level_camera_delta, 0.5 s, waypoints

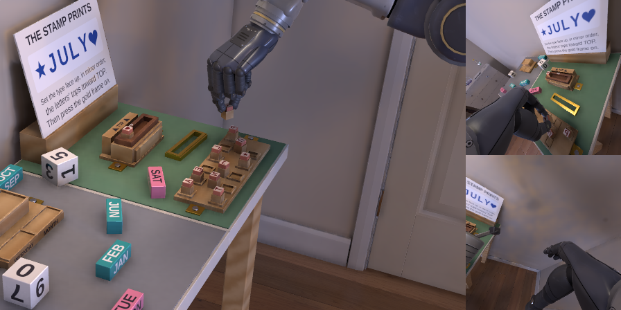R 208 300 1376, 0 100 0, -81 0 59, 96, tips 15 -12 123, 21 106 124, 4 106 125, -13 107 122, -28 104 102. L 38 558 1166, 1 100 1, 79 -1 61, 1, tips 15 -34 124, 16 -56 126, 7 -44 66, -10 -41 58, -21 -40 53. Camera 1451, 4 49 87, 100 -9 0

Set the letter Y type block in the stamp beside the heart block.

R499500500500500500500 L397495479500582501499t501489497i502511496m500499497r500499498l500499498
